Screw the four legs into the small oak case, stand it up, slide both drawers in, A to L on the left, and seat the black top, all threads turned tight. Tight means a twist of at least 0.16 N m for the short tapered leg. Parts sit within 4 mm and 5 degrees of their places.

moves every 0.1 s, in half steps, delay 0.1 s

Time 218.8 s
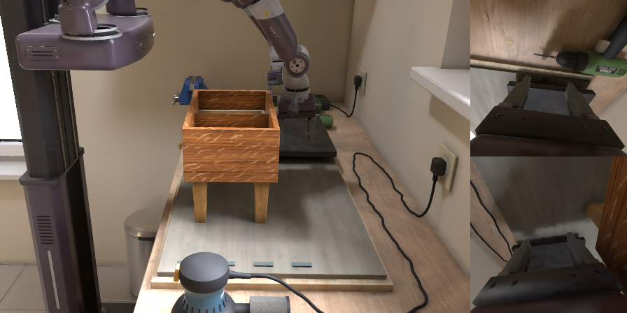C523 R543621557507598516400507502070e495509536 L544625657507598483600493498070e492523646

R498524512
hold
R499498497
hold
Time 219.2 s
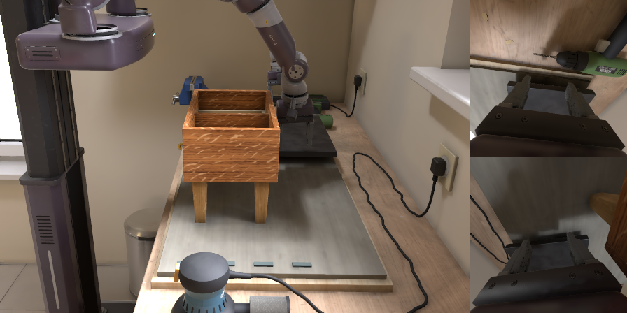C523 R543625560507598517400507502070e495514539 L544625657507598483600493498070e492523646

hold
hold
R499498496
L497496495
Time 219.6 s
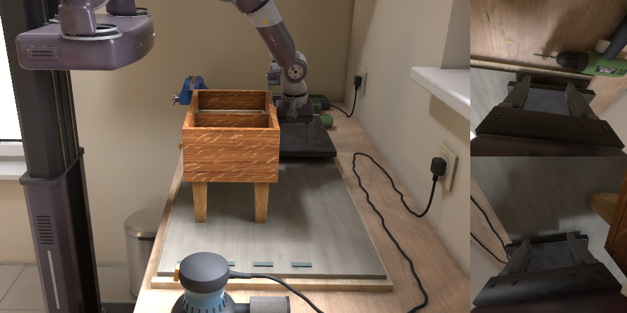C523 R543625561507598517400507502070e495514539 L544625657507598482600493498070e492523646

R497498495
hold
hold
hold
R499522504 L499516496
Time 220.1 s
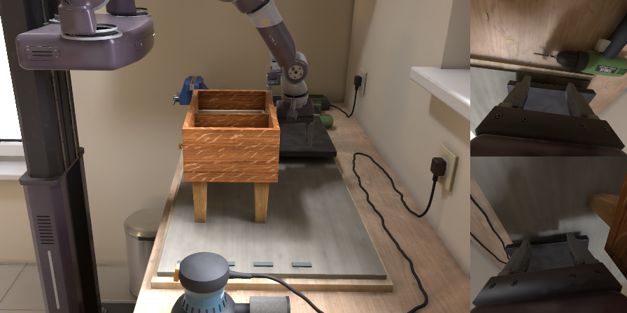C523 R543625560507598517400507502070e495514539 L544625657507598483600493498070e492523646

R499544510 L502534492
R499552510 L501542492
R498548506 L501540492
R498538506 L497530489
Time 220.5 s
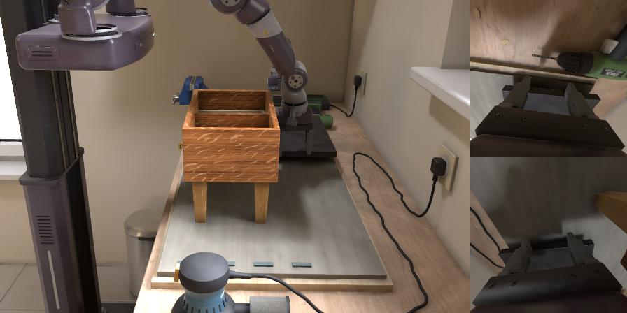C523 R543633562507598517400507501070e495522540 L544631656506598482600493498070e492530645

R498526508 L496516486
R498512514 L497504482
R497502516 L495500482
L497498484
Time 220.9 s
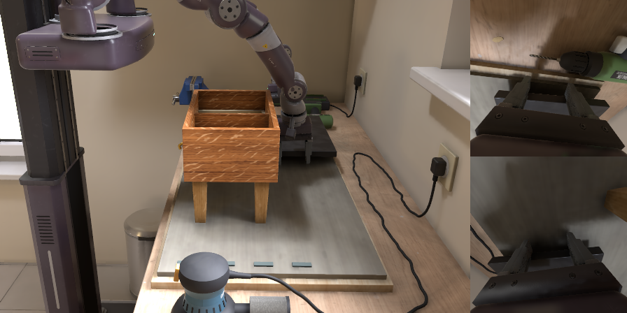C523 R543639564507598517400507502070e494529541 L545636654507598483600493499070e492535644

R498496512
L495498484497502501500
hold
L495498484
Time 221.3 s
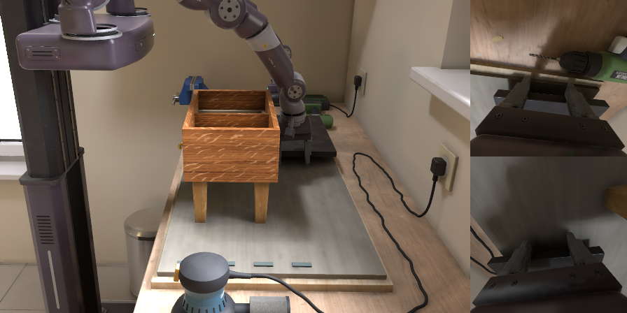C523 R543639564507598516400507503070e494529542 L545636654507599485600492500070e492534643

hold
R501494511 L495494484
R499474508 L495476482
R501452503 L497456476
R509438484503496499500 L505444458
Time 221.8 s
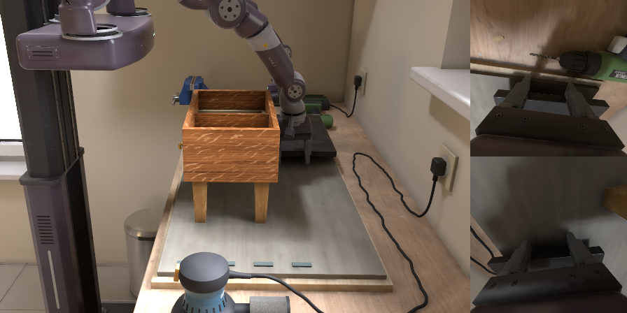C523 R543638564507599516400507503070e494528542 L545635654507599485600493499070e492532643

R514436462 L510444436494502500500
R521438441503496499500 L518446416
R525440428501496498500 L522448402494502500500
R527440422 L524450398
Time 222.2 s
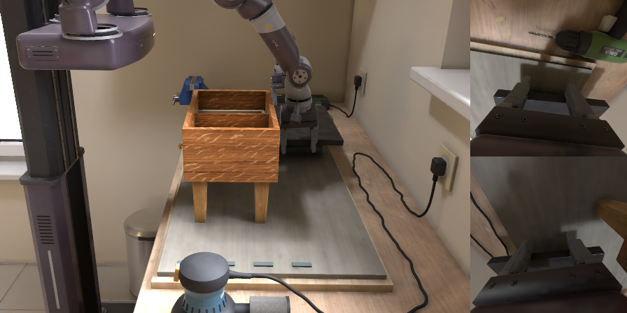C523 R546626555507599515400507503071e496516536 L548624645507598484600492500070e494520638

R526440424500496500500 L523448400492502499500
R522438425 L522444402
R517436426501498498500 L518442403
R511434426 L514438404494502500500
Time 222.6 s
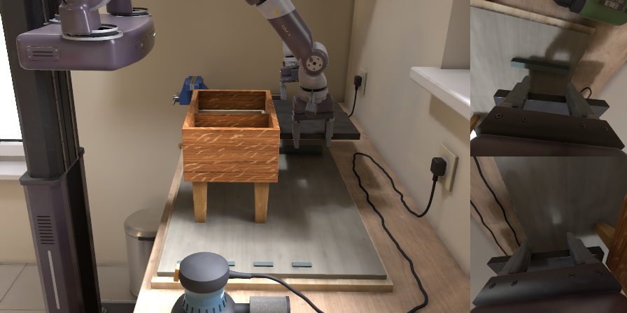C523 R552615537507599513400507502071e497508525 L553614626508598482600492500070e497512628

R506434427 L507436404
R500432427500498500500 L503432404494502500500
R496432427 L500430406
R493430431 L497428409
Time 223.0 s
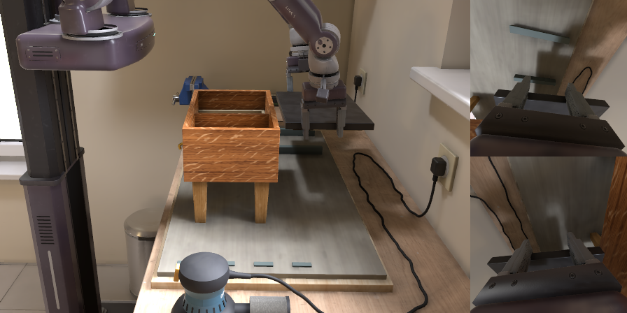C523 R554601519508599512400508502071e495499515 L556602609508598481600492500070e497502618

R488430433 L492426412
R483428434504496501500 L488424412
R478428436 L483426413496502501500
R469434438 L473428414
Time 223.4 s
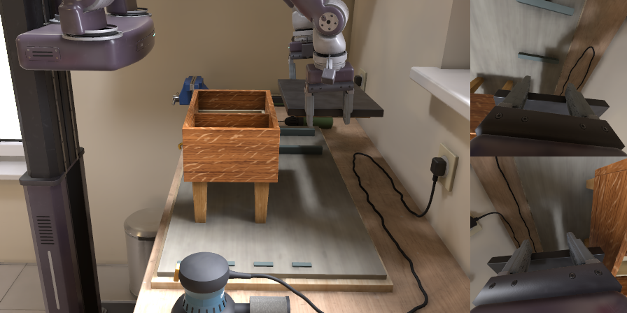C523 R553587503508599512400508502071e492489506 L554588592507598481600492500070e493491608

R457440438 L461432416496500501500
R440450443 L446442420
R425460451504496501500 L431452428
R411476463 L417464438497500501500
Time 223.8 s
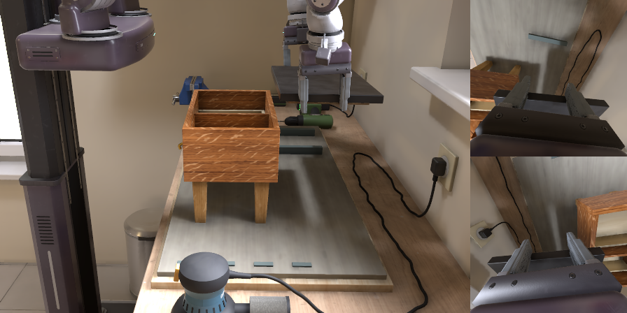C523 R546575487508599513400508502071e485479499 L546576576507598481600493500070e487480600

R403490476 L409476450
R397502486506494502500 L403490461498500499500
R395510494 L401500469
R393516500506496502500 L400504472
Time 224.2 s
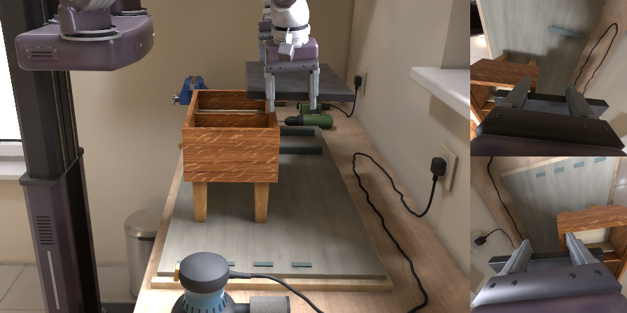C523 R525573477508599514400508502071e471468493 L525572567507598483600493500070e473467595

R394520502506496502500 L402504473497502501500
R396520503 L403504474
R403518503506496502500 L409504476
R418514506 L428502477496502499500
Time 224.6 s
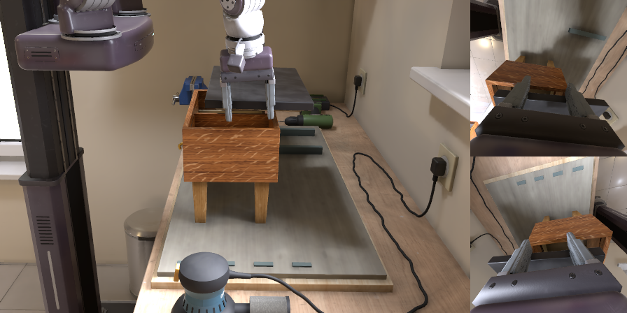C523 R504577473508599514400508502071e462464490 L504575563507599484600493500070e463462592

R440508510506496502500 L447500481
R464504514 L475498486
R484502518 L493494489496502501500
R492500518506496502500
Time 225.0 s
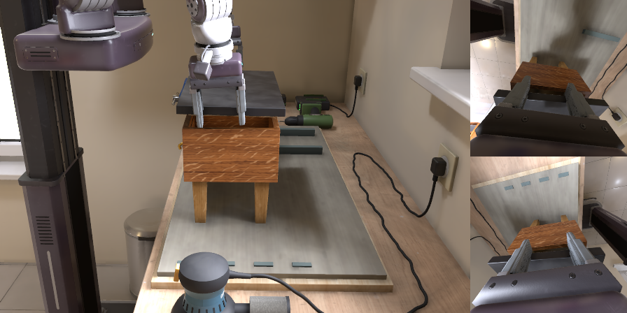C523 R495578472508599515400508502071e459464489 L494576562507599485600493500070e460461591

L504492489
hold
hold
hold
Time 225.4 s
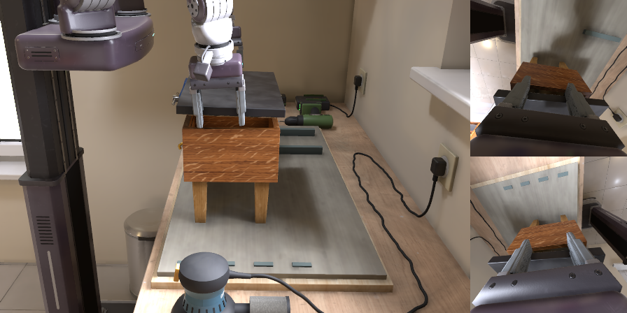C523 R495578472508599515400507502071e459464489 L495576562506599485600494500070e460461591

R492500518
hold
R494506519 L503498490
R496518520505494497500 L501512492495500496500
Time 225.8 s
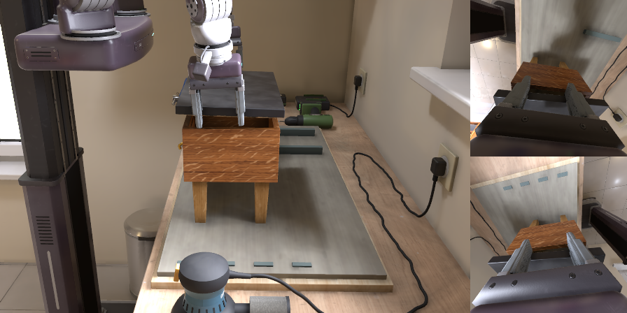C523 R495578472508599515400507502071e459464489 L494576562506599485600494500070e460461591

R498526520 L500520494495500494500
R496526520505494497500 L502520492495500494500
R494522519 L502516492
R492518518 L503510490
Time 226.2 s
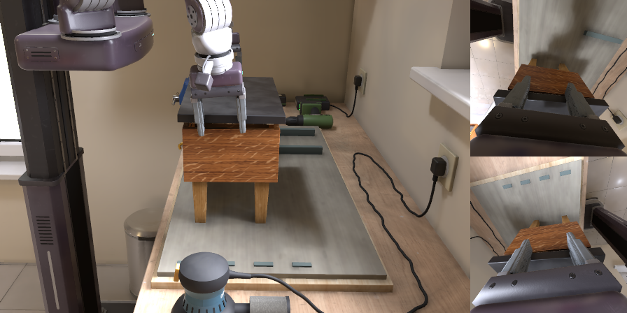C523 R496584473509598515400509501070e461468487 L494582562508598485600492502070e462465589

R492514518 L501508490
R493514517 L501508490
R493510517 L501506490
hold
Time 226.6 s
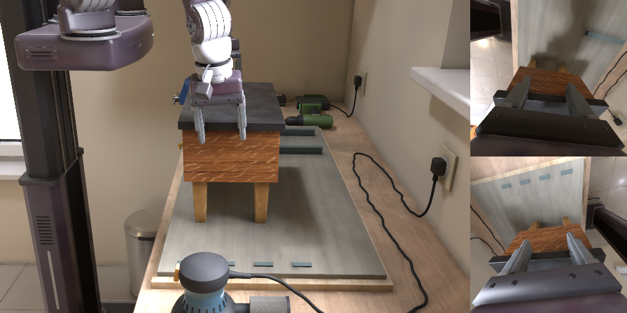C523 R496587473510598515400510501070e462470486 L494585563509598484600491502070e463467589

R493504517
hold
hold
R493502496 L501498511
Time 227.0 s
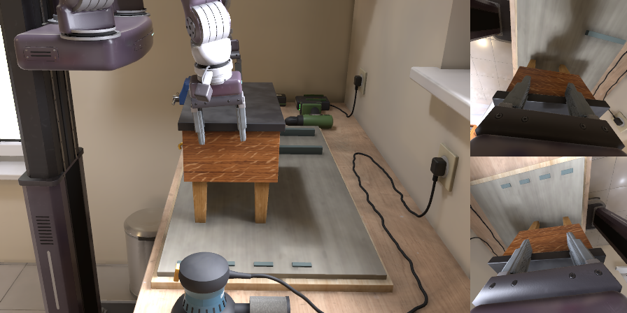C523 R496587473510598516401510501070e462470486 L494585562509598484600491502070e463468589

R491500474 L500494534
R493484448 L495482557
R488472438 L491472568
R488468439 L487470569
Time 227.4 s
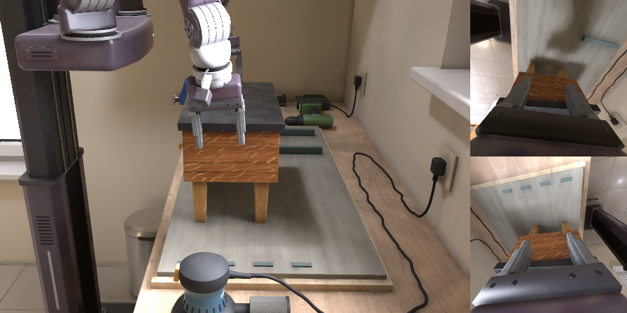C523 R495586465509598518400509500070e461471483 L495583570509598482600491501070e461466594

R489472448498500499500 L490474560
R493482468 L493484536
hold
hold
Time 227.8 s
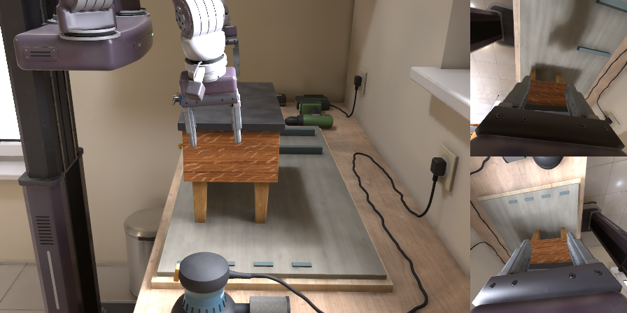C523 R493581456509598517400510499070e458470478 L493579580509598482600491501070e456462602

hold
hold
hold
R496498505 L496498505
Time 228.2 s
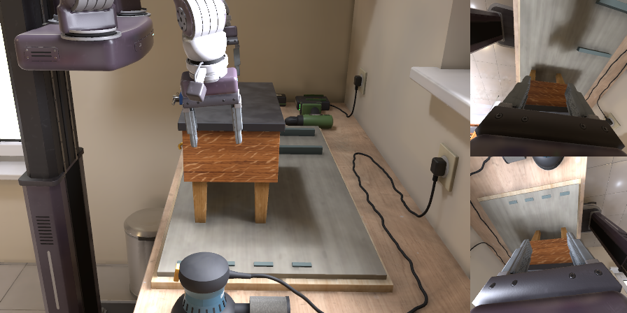C523 R493582456509598517400509499070e458470479 L493579580509598483600491501070e456462602

R498498508 L498498508
hold
hold
R497496503
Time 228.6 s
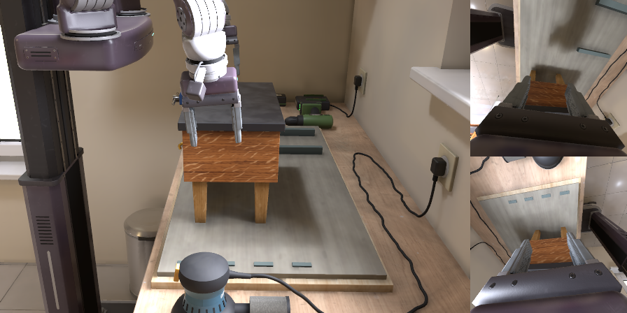C523 R493582456509598517400509499070e458470479 L493579580509598483600491501070e456462602

hold
hold
hold
hold
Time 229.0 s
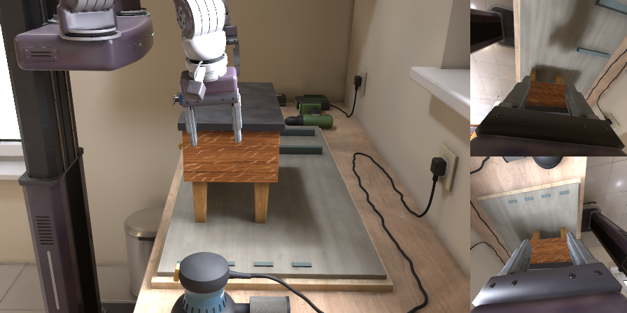C523 R493581456509598517400509499070e458470479 L493579580509598483600491501070e456462602

hold
hold
hold
hold
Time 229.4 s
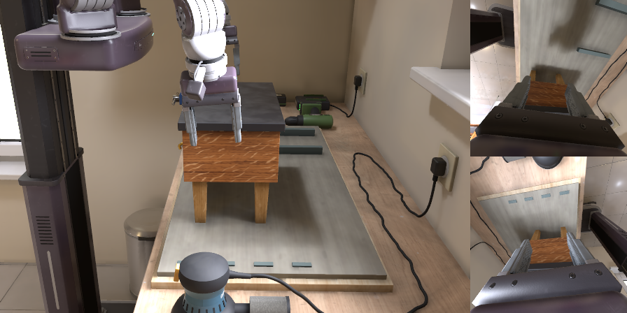C523 R493581456509598517400509499070e458470479 L493579580509598483600491501070e456462602

done
